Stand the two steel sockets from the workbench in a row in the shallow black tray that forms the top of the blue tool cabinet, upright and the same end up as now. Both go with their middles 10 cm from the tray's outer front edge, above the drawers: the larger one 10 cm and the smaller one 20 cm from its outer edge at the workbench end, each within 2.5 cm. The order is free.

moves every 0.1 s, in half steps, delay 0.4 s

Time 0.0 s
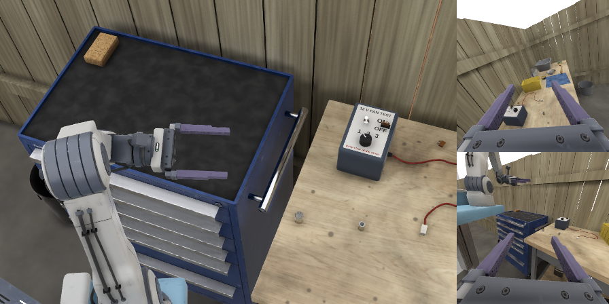C556 R526796291474507596597504526080e506729239 L480747418600507494492526404080e427687375

hold
L504510502
L508524503498498504500
L519550508495494509500
L529576513493490515500
L538602517490484519500
L544620520488480525500
L544626520485478532500
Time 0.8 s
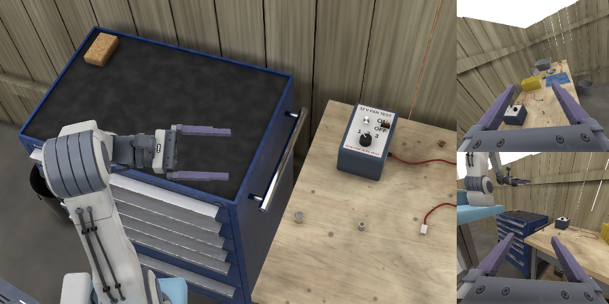C556 R526796291474507596597504526080e506729239 L480749418600508495493525404080e427687376

L544626520483476534500
L540624520483474536500
L540622518483474536480
L538618519483474536500
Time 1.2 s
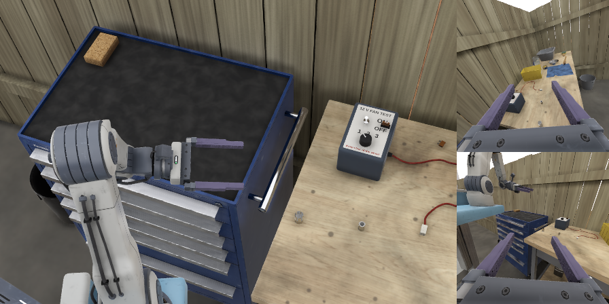C556 R526796291474507596597504526080e506729239 L487766421598519503499519402080e428689383

L538616519483474536500
L536618519483474536500
L538622519481474536500
L540624518483474536500
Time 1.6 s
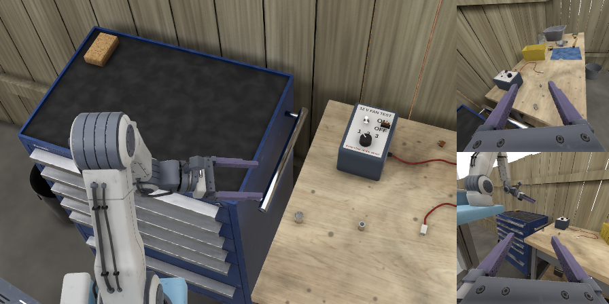C556 R526796291474507596597504526080e506729239 L494787425591539514510510401060e434693391

L542626520483476534500
L542622518487478529500
L542616520488482525500
L538602517492486517500
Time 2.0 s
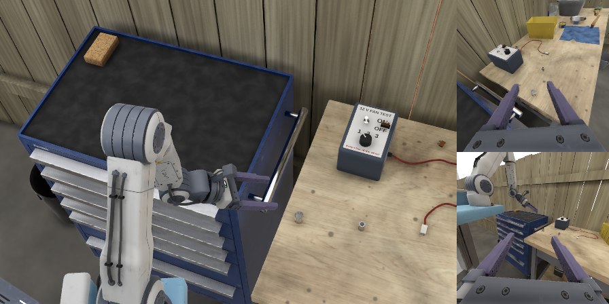C556 R526796291474507596597504526080e506729239 L501808428578558521524503403060e444698398

L534584515495492511500
L527564512
L521544508500498502500
L512526505
